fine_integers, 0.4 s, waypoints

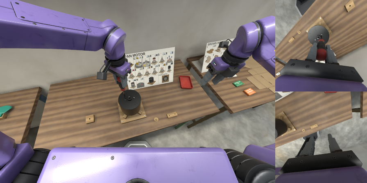R 406 -339 362, -1 0 -100, 7 -100 0, 46. L 405 78 354, -1 -1 -100, 57 82 -1, 29. Base. Head 0 57. Camera 120 0 719, 54 0 -84, 0 -100 0
40604,-33950,36163,31382,1089,-120,4553,40521,7765,35353,-9443,-29880,192,2889,0,0,0,17,10014

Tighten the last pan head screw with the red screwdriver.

40605,-33943,36163,31381,1090,-119,4553,40465,7801,34176,-9547,-29832,234,0,-42,-2,3,20,9991
